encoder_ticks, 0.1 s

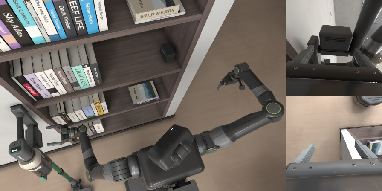R joints -9 114 95 114 -79 2, 397 -563 1079, 0 0 -100, 0 100 0, 110. L joints 8 29 79 101 84 -97, 451 628 929, 5 95 30, -98 0 18, 110. Torso joints 697. Camera -32 215 2300, 39 -17 -91, -30 -95 5
1941,3348,3128,3341,1151,2073,110,2139,2378,2945,3201,3008,950,110,697

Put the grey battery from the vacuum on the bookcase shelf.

1940,3349,3127,3342,1152,2072,110,2142,2394,2938,3221,3003,954,110,697
